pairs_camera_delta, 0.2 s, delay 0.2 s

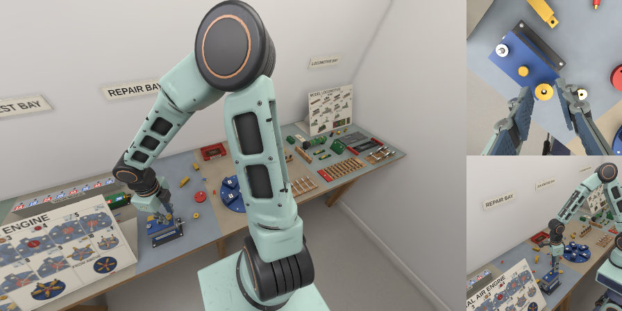R -251 224 588, 0 71 71, 14 -70 70, 33. Base. Camera 714, 0 -70 -71

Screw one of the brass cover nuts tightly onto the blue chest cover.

position x=+0 y=+0 z=+0 rotation rx=+0.1 ry=-34.9 rz=-35.1 | base forward=+0 left=+0 turn_left=+0.0
